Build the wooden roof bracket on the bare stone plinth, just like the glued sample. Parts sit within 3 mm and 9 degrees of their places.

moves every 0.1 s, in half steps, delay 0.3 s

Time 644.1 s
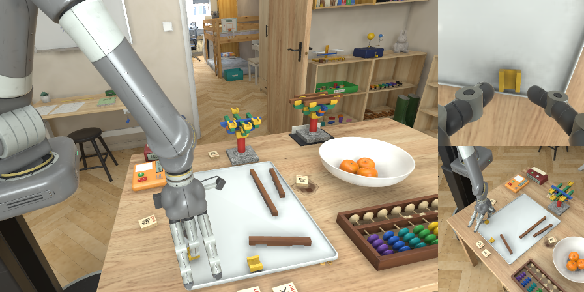C527 R471618363502600497531496405038t500468676i530624657m500529678r470622659e417466372

R501506502
R501518502
R501526502
R500528500m500499500r500502498
R500526500t500509500m500495500
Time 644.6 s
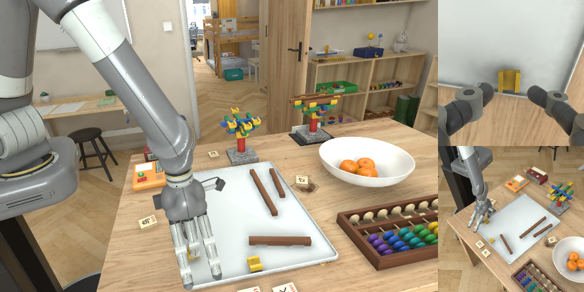C527 R471619363502600496531496405038t500468676i530624657m500529678r470622659e418466372

R500518500t500510500
R498510501t500505500m500495500
R500504500500500500500t500505500m500495500
R500500500t500503499i500499501m500493498
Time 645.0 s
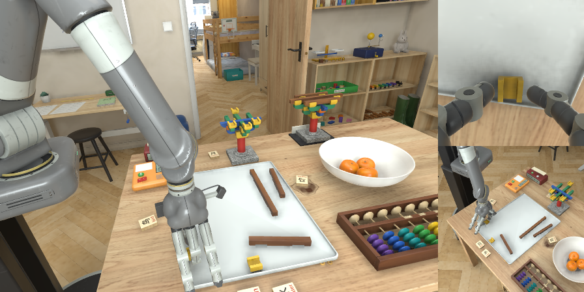C527 R471625364501600496531496405036t500469676i530624657m500528678r470622660e422469371

Rt500510497i500496504m500483494r500499500
Rt500517493i500493506m500474489r500495504
R500500500i500492506r500493506
Rt500518493i500492506m500474489r500494505
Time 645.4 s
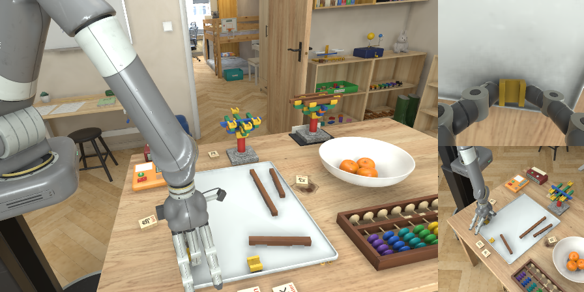C527 R471626364501600496531496405026t500475676i530624657m500525679r470621660e423470371

R500486500i500492506m500473489r500495503
R500464500i500492505r500496503
R504440516500496500500i500492505r500498501
R507422539500488500500i500492505r500501499
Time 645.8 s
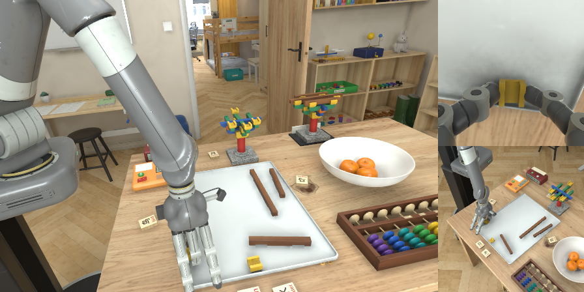C527 R471626364501600496531496405024t500476675i530616664m500523678r470613666e423470371

R513420570501480502500i500492505
R516432598501474502500i500492505r500497502e466476534
R523444615501468502500i500491504r500495503e477484533
R523448619501466502500e487490534
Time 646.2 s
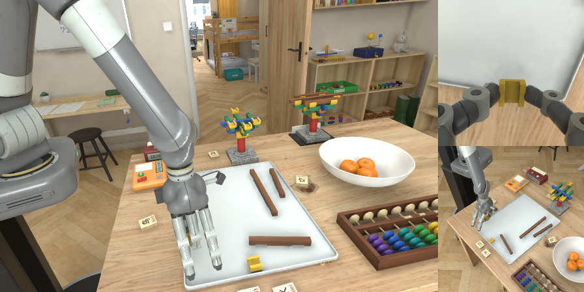C527 R472614368502600496535496406024t500476675i530607670m500523678r470608670e414464375

R523450619501462502500i500495502r500498501e492494532
R523452619501460502500r500498501e499498528
R523452619501458502500
R523450619503456501500
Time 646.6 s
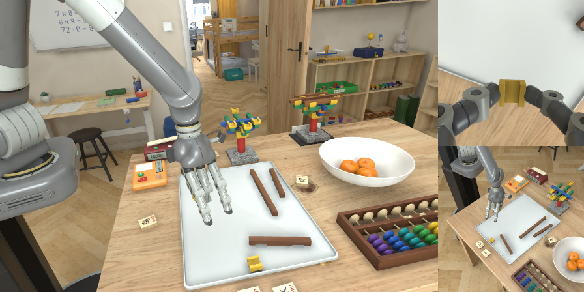C527 R476600392502600497556496417024t500476675i530597675m500523678r470604672e408459383

R522452618503454501500r500498501
R524452617502454499500
R523454619500456500500
R521456620500456500500r500498501
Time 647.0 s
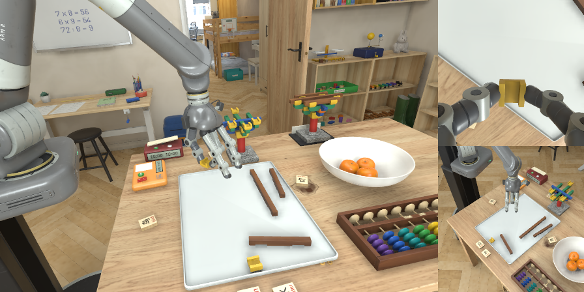C527 R481589418502600498580497440024t500476675i530595676m500523678r470602673e408459389

R524462621502456499500
R525466623502458499500e548532535
R524474625500460500500
R525484627502464499500
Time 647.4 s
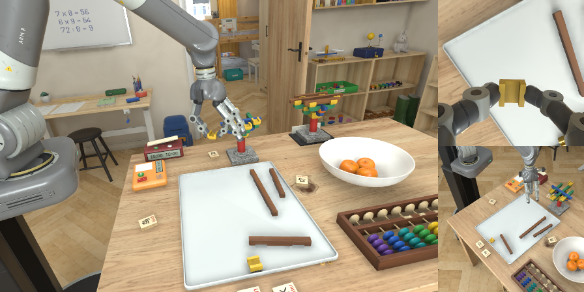C527 R486578445503600499596497471024t500476675i530595676m500523678r470601674e413462396

R523492624502468499500
R523500615501472497500
R521508602501476497500
R516516585502482499500
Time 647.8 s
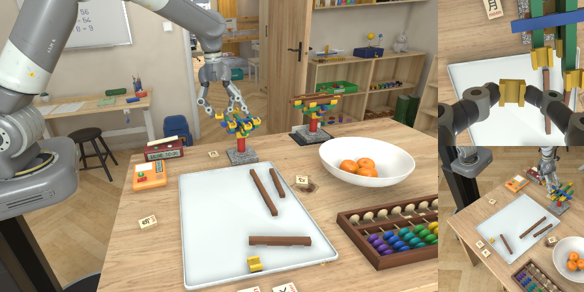C527 R492572473503600500600497502024t500476675i530595676m500523678r470600675e425471406

R511522555502490499500
R506526528501496497500
R504520512
R502508504502500499500
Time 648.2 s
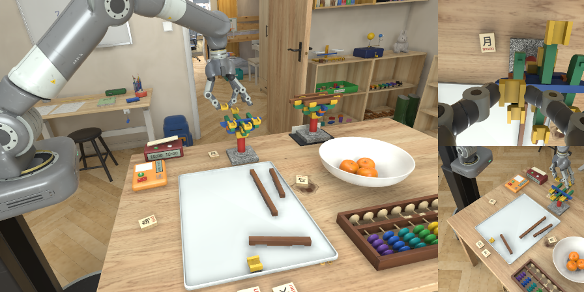C527 R496574496503600500598497521024t500476675i530595676m500523678r470600675e433483421

hold
hold
R499500498502500499500
R501506497504502500500
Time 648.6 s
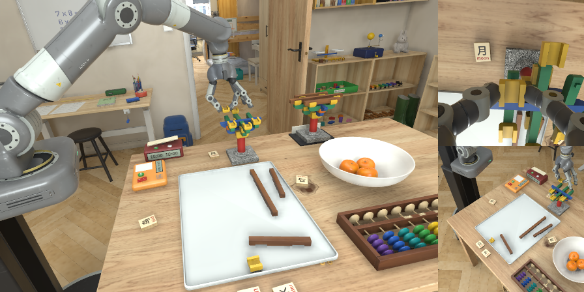C527 R497578501504600501597496523024t500476675i530595676m500523678r470600675e435487425

R504512495510504502500
R504514495513504502500
R503512496512504501500e510498472
R501510497
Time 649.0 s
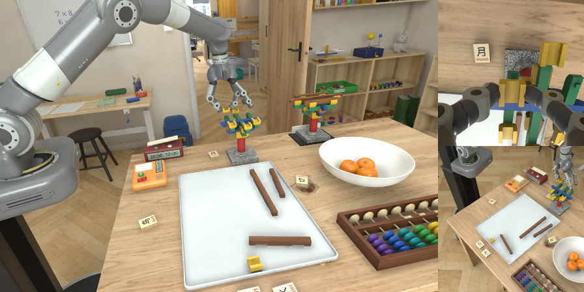C527 R497578500504600502597496522024t500476675i530595676m500523678r470600675e435486424

R500508500
R501508502
R500508500
hold
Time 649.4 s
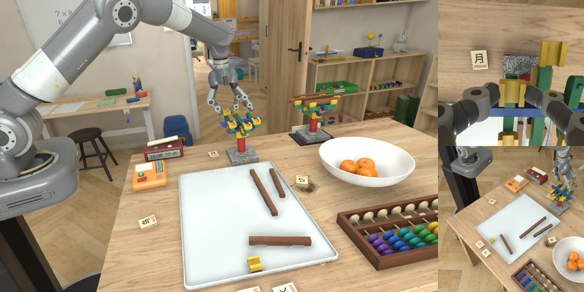C527 R498581500503599510598495519024t500476675i530595676m500523678r470600675e437486419

hold
hold
R500502500
R500504500
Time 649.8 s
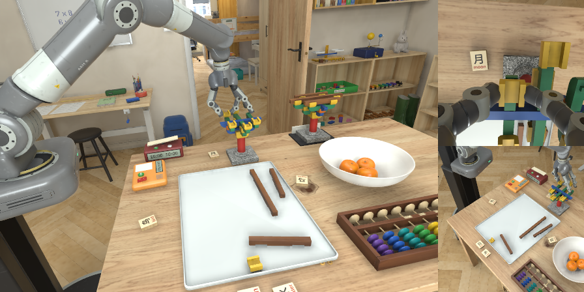C527 R498583500503599510598495519024t500476675i530595676m500523678r470600675e437486419

R499506503497500499500
R500504504493500499500
R500504504491502500500
R497504504490502498500
R499504503492500498500
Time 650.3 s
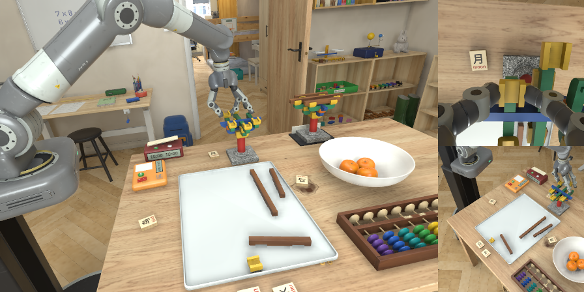C527 R498584500504600508598495519024t500476675i530595676m500523678r470600675e437486420

R499504503495500498500t500513495m500479492r500499500
R500502500496500500500t500505499m500493498
Rt500499500m500501500r500501500
Rt500498500m500502500r500501500
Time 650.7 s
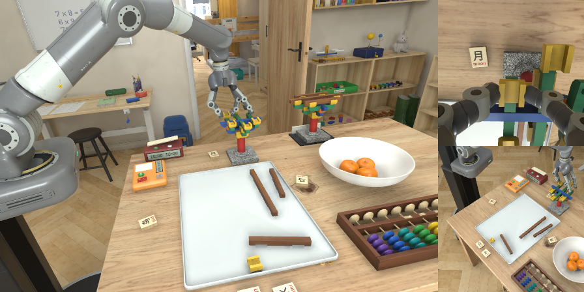C527 R498585501505600502598495519024t500476675i530595676m500523678r470600675e436488424

Rt500496500m500503500
hold
hold
Rt500498500i500511494r500509494
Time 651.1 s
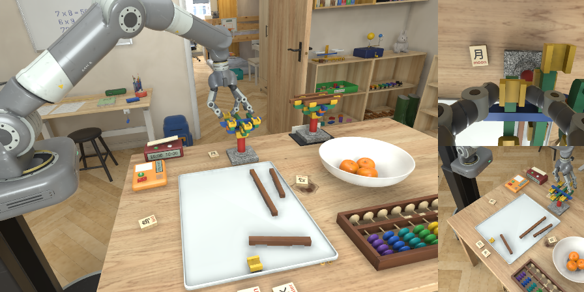C527 R498585501504600500598496519028t500475676i530595676m500526678r470600675e436489425

Rt500498500i500520489r500517489
Ri500520488r500519487
Ri500515490r500515489
Rt500499500i500512491r500509492
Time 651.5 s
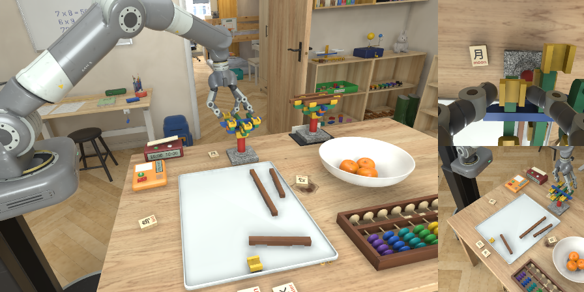C527 R498585501504600500598496519033t500472676i530599674m500528678r470603672e436489425

Rr500506495
R500496500i500506495
R500476500i500503497r500502498
R499454494r500501499
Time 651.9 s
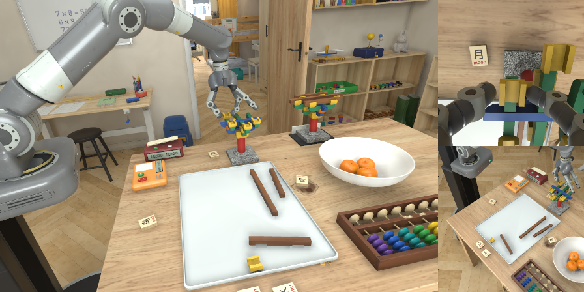C527 R498585501504600500598496519034t500470676i530620661m500528678r470621660e436489425

R501440463
R506440426t500498500m500502500
R510458392
R510482374501500502500e480450416
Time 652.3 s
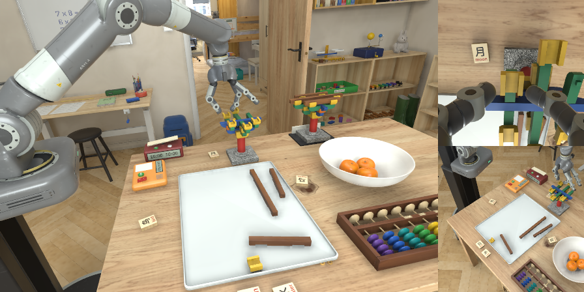C527 R498578500505600500598495519034t500470676i530624657m500528678r470624657e435487425

R509500368e480458416
R510512366e477466424
R509522368
R510530370
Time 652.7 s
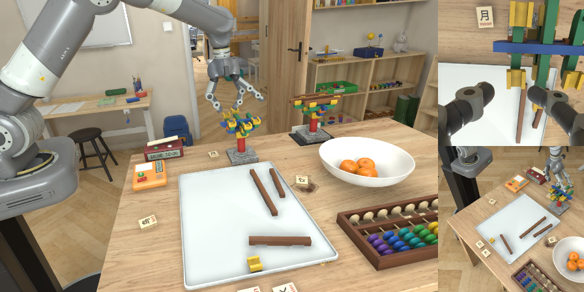C527 R500571475505600501598495519038t500468676i530624657m500529678r470625656e430475410

R511538372498498501500
R509542373
R508548375
R509550377e502506444
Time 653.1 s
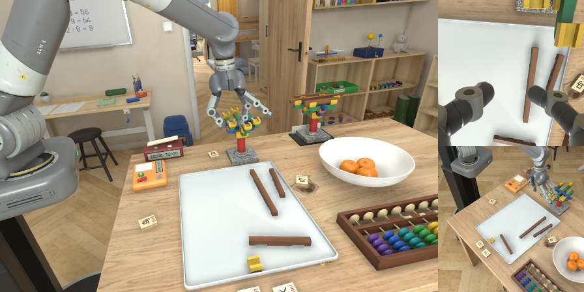C527 R502576446505600501598495519038t500468676i530624657m500530678r470625657e425469394

R509550377
R508552375
R509552377500500500500
R509552377
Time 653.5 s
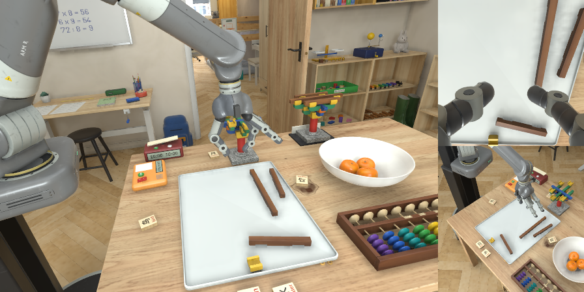C527 R504587418504600501598496520038t500468676i530624657m500530678r470625657e423468382

R509550377500500500500
R507550378e511528440
R507552383
R510550391
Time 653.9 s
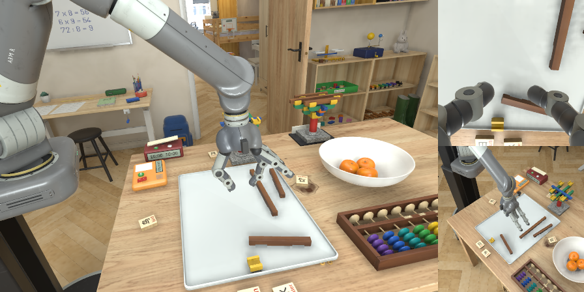C527 R506599390504600501598496520038t500468676i530624657m500530678r470625657e425472371

R506548410
R504544432
R502538458
R501530477
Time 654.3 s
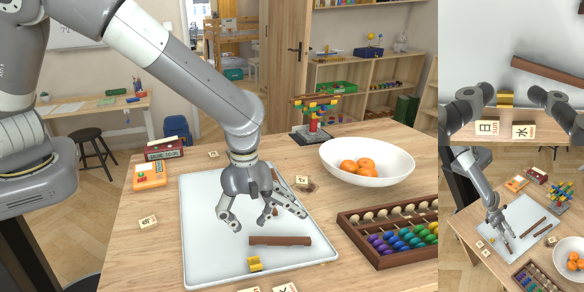C527 R508610365504600502598496520038t500468676i530624657m500530678r470625657e428479358

R500516491
hold
hold
R501500502
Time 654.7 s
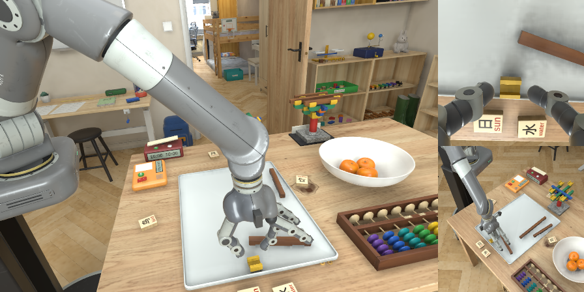C527 R508618356504600501598496520038t500468676i530624657m500530678r470625657e430484352

R501502502
R501512502
R501522502
R500528500
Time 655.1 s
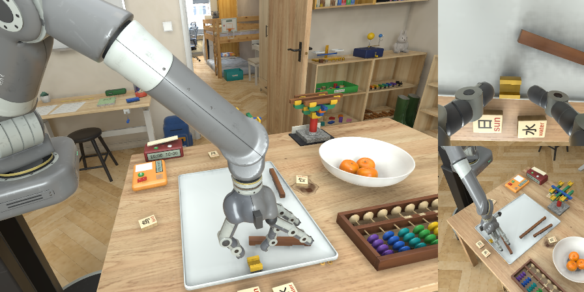C527 R508618356504600501598496520038t500468676i530624657m500530678r470625657e431485352

R500528500t500504500m500496500
R500522500m500497500
R501514502t500505499i500498502m500492498r500497502
R501508502t500503500i500501500m500497500r500499500
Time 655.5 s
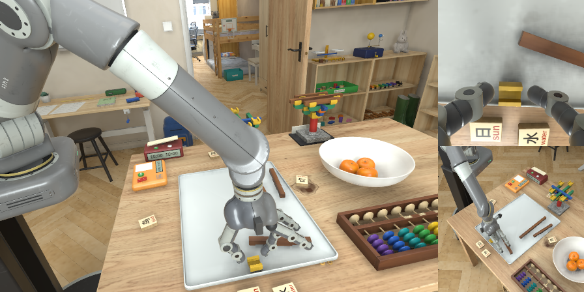C527 R508623356504600501598496520038t500468676i530624657m500530678r470625657e433487352

R500502500t500505500m500496500
Rt500499500m500501500r500502499
Rt500506498i500497503m500490497r500500501
Rt500512495i500494505m500480492r500496504
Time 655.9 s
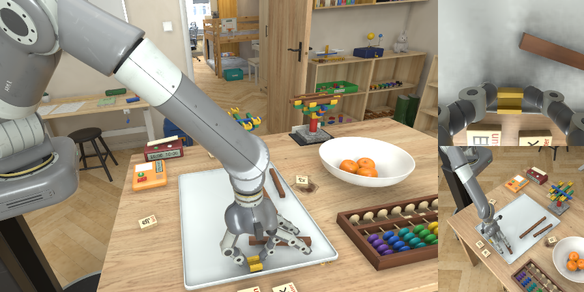C527 R509626356504600501598496520029t500472675i530625657m500524677r470623658e434489352

Rt500517494i500492507m500474490r500493506
R500496500i500492506m500476490r500493506
R500478500t500517494i500492506m500476490r500492506
R500456504500498500500i500492506r500492506e482478500
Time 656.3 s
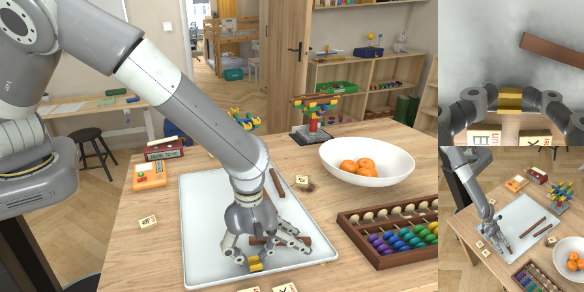C527 R509626356504600501598496520025t500474675i530621660m500522677r470622659e434489352

R502432524500492500500i500492505r500492506e476466511
R504416546498486501500i500492505r500492505e473460526
R504418575499480503500i500492505r500492505
R504426597499474503500i500492505r500493504
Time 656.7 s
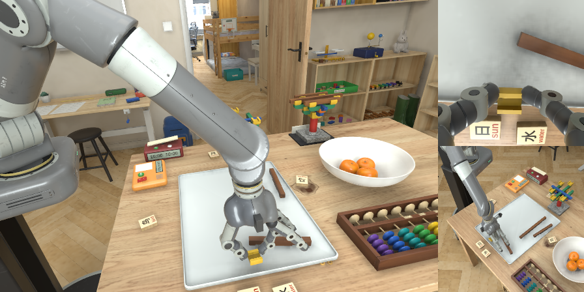C527 R509619357504600501598496522024t500475675i530612667m500522677r470613666e432486352

R508434609499470503500i500493504r500493504
R509438613501466502500
R509440613500464500500r500495503
R509440613500462500500
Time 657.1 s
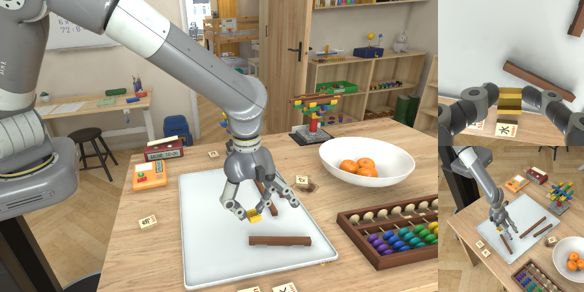C527 R510602375504600501592496538024t500475675i530602673m500522677r470605672e427477359

R508440616501458502500i500498501r500497501e509496534
R509442613501458502500e513500532
R508450616501458502500e518506538
R508456621500456500500r500497501e524512544
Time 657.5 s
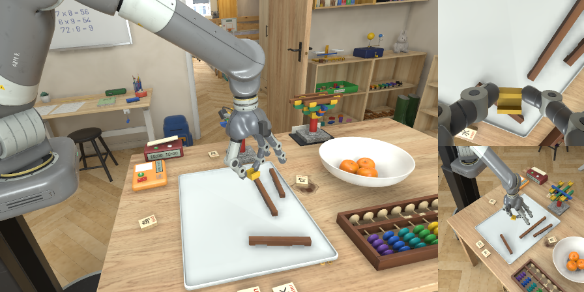C527 R512588401503600502577497563024t500475675i530599675m500522677r470599675e427473370

R509462622500456500500e528518548
R509468622500456500500e533524553
R510478624500458500500
R509486627502460499500
